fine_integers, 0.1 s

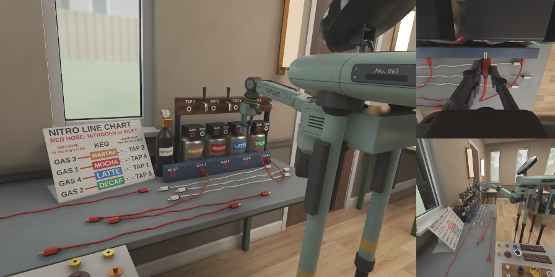R 828 -205 963, 14 0 -99, 0 -100 0, 19. Base. Camera -259 665 1271, 83 -49 -25, -50 -87 5
82769,-20540,96261,31313,25,2153,1918,0,0,0

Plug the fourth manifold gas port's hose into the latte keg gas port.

82940,-20463,96268,31311,54,2162,40,-6,-1,1
